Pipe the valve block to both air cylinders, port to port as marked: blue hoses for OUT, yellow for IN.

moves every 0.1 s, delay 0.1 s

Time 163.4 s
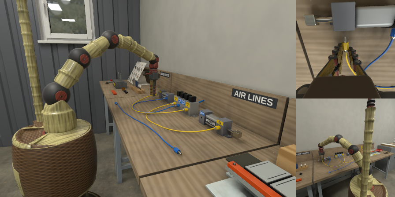C514 R511578595500600500532500405016e441477523

R503499501
R506499502
R508499502501501499500
R508498501
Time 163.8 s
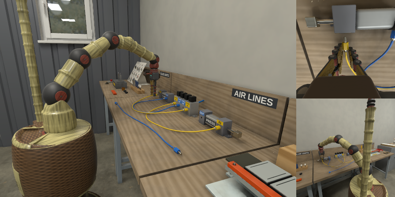C514 R513579595500600500532500405016e442479523

R507497501
R505498501500500500500
R505499501
R506498501
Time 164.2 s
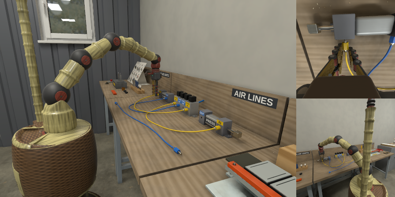C514 R516578596500600500531500405016e444481524

R508498502501500499500
R510497502501500498500
R512497503
R513496504501500497500
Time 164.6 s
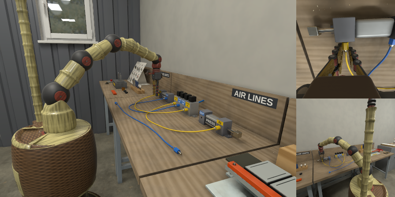C514 R518578597500600500531500405016e446483526

R514496504502500496500
R516495505
hold
hold
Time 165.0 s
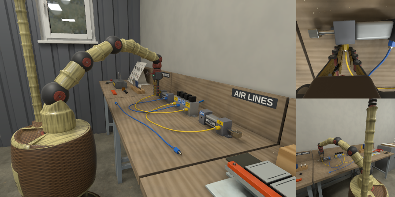C514 R519578597500600499531499405016e447485527

R508496502502499497500
R503498500502500498500
R500499499501500500500
R497500497500500501500
